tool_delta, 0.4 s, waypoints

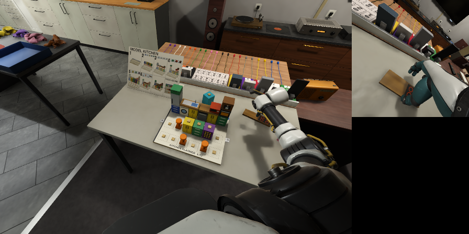R 488 635 573, 0 100 0, 55 0 84, 65, tips 14 7 124, 24 87 125, 6 86 125, -10 40 66, -21 39 59. Base. Head -24 50. Camera 695, 0 77 64, 100 0 0

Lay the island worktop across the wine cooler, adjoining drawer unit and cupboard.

R488497510500500506500t500500500i500500500m500500500r500500500l500500500 B500500500
